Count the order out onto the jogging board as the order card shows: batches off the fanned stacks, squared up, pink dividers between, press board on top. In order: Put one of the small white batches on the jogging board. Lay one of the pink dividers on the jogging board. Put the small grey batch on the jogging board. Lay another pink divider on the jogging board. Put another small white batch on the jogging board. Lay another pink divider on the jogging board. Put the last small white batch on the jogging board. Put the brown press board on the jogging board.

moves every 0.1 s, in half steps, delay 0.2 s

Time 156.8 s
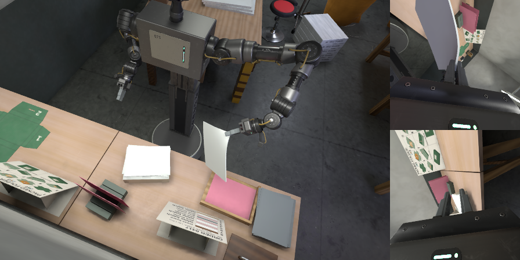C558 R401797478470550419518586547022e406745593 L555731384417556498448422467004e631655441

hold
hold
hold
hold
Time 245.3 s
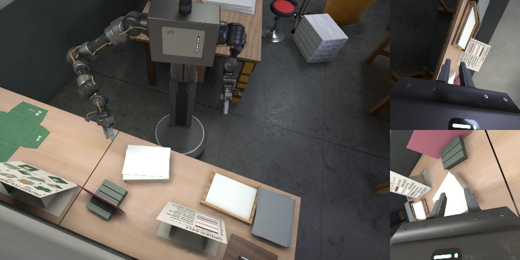C558 R409789399522576439424553538042e356733493 L575796464499550413500413450022e590745584

R503498499 B500500576
B500500577
B499500573
B499500567
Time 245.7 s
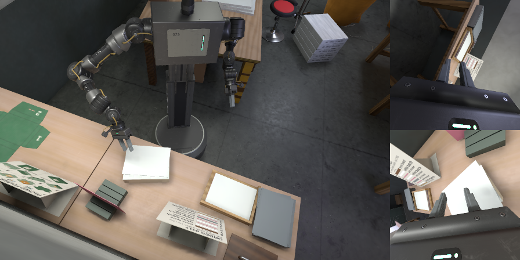C558 R439789383534576445418553522042e368734463 L588796481517550415510414451022e578745602

B500500556
B500500543
R498500499 B500500529
L499500497 B500500513
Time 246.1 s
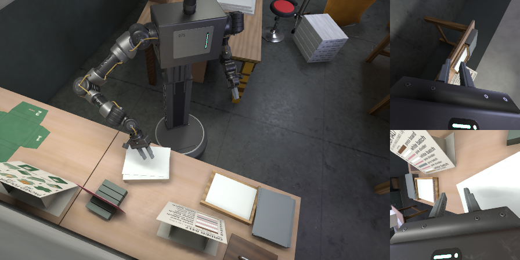C558 R465789375543576451415553508042e381734442 L595796497531550419518413453022e565745614

R495500503 B504500505
B511500506
B521500513
L502502494 B530501519
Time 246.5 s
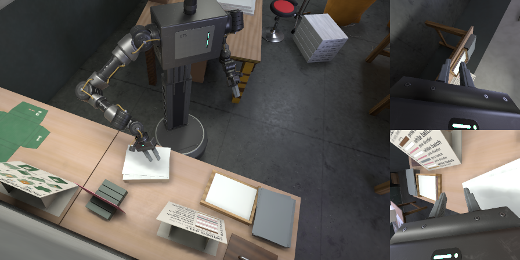C558 R471789372545575453415553504042e384733437 L597796498534550420520413454022e563745614

B539501522
R506504494 L504502495 B547501527
B553501531
B559502538
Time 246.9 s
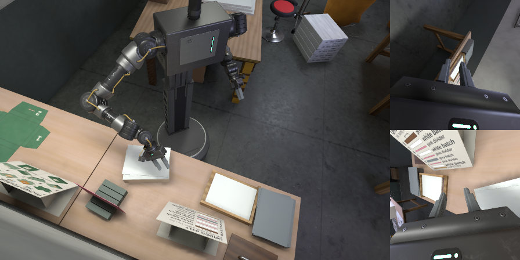C558 R490789354549576456415553498042e397733416 L606796489540550423523413456022e563745604

B564502542
B569503545
B573503547
B573503548
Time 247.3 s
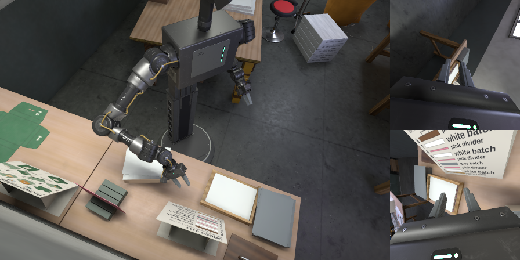C558 R519789334553576461416553489042e423733381 L620796480548550428528413458022e566745588

B575503549
B574503549
B574503548
L501500503 B571503547
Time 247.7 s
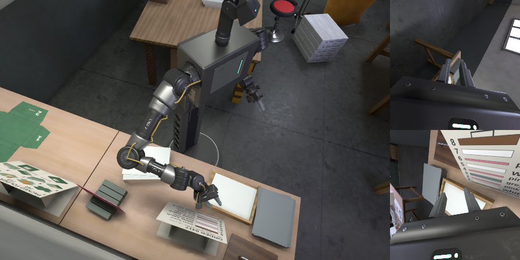C558 R560789310558576469418553478042e458733344 L639796470557550435533413462022e571745569

B566503544
B561503541
B556502536
B550502531
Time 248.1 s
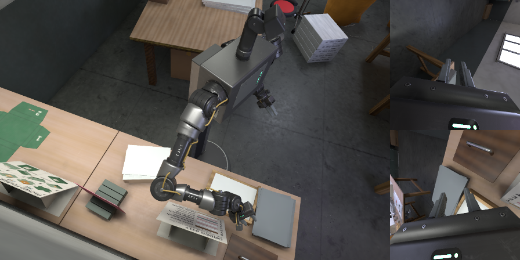C558 R600790294561576477422553467042e494733315 L659796463565550443538414467022e577745553

B542502526
B534501522
B526501515
R493496502 L497498501 B517501510
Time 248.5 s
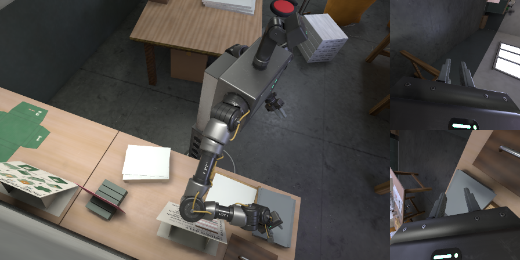C558 R627790287563576482425553461042e520733299 L671796460569550449541414470022e583745543

R493496502 L496498501
hold
hold
hold
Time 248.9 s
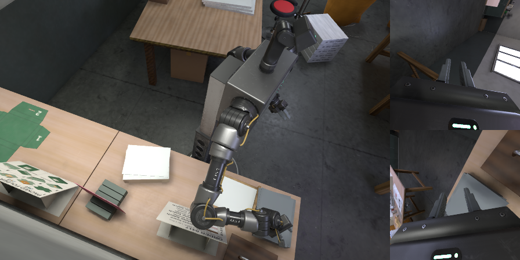C558 R632789285563576483425553460042e525733296 L675796458570550450541414471022e585745540

hold
hold
hold
hold
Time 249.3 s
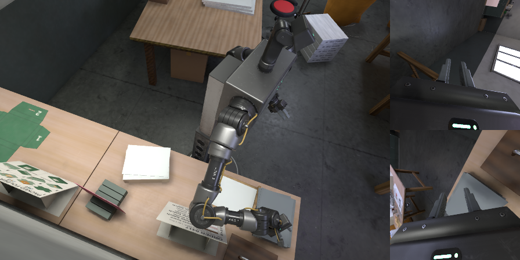C558 R632789286563576483425553460042e525733296 L674796459570550450541414471022e585745540

hold
R494506494499496502500 B500500500
R486514485501492503500
R472530470503486505500
